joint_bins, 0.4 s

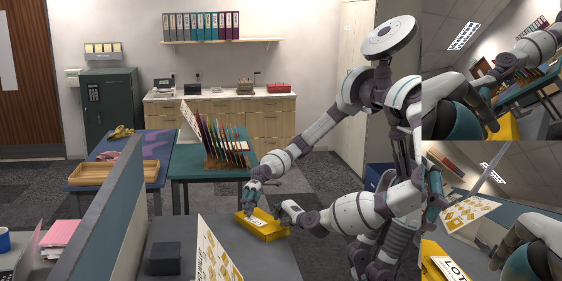R joints 43 35 -50 98 70 -15 -28, 701 25 874, 40 50 -76, 47 60 65, 15, tips 21 33 153, 23 84 155, 9 54 92. L joints 72 60 -97 100 11 29 44, 578 119 864, 21 -64 -74, -22 71 -67, 12, tips 21 -43 153, 30 -75 154, 6 -75 154. Torso joints 531. Base. Camera 1187 1667 1714, -19 -94 -28, -98 20 -3

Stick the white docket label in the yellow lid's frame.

122 120 135 130 110 122 138 60 128 127 128 128 128 128 128 128 128 128 128 128 127 128 129 128 35 128 129 128 128 128 128 128 128 128 128 128 128 128
